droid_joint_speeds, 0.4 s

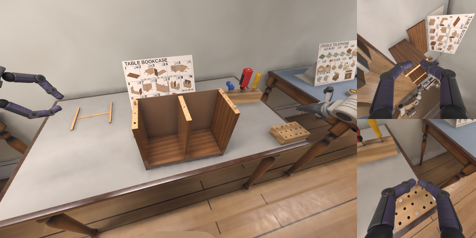R joints 44 47 -11 59 -42 -37 146, 611 -596 153, 74 -21 -64, -28 -96 0, 3, tips 0 -10 146, 0 10 146. L joints 99 75 -54 120 -84 17 -44, 406 326 359, 52 -42 -74, 82 0 57, 16, tips 0 16 146, 0 -16 146. Torso joints 494. Base. Head 0 44. Camera 104 -2 587, 72 0 -70, 0 -100 0

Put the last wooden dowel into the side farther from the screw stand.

[0.00, 0.00, 0.00, 0.01, -0.01, -0.01, 0.01, 1.00, 0.000, 0.000, 0.000, 0.000, 0.000, 0.000, 0.00, 0.01, 0.00, 0.00, 0.00, 0.00, -0.01, 0.87, 0.000, 0.000, 0.000, 0.000, 0.000, 0.000, 0.000, -0.007, 0.162, 0.004, 0.00, 0.00]
